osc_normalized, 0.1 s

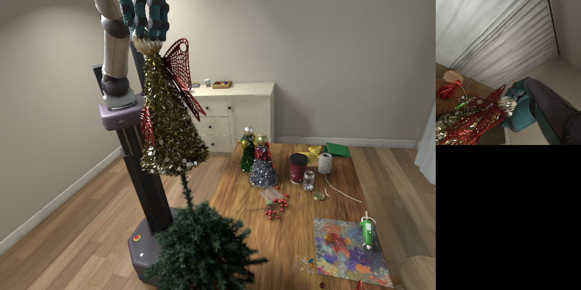R 810 36 780, 38 -11 -92, 87 38 31, 41, tips 15 18 124, 21 73 126, 4 74 126, -12 67 122, -28 69 109. Camera 1233 -58 800, -80 36 -49, 47 88 -12

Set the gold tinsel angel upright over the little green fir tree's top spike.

[-0.001, 0.005, -0.063, 0.000, 0.000, 0.000, 0.47, 0.000, 0.000, 0.000, 0.000, 0.000, 0.000, 0.000, 0.000, 0.000, 0.000, 0.000, 0.000, 0.000, 0.000, 0.000]
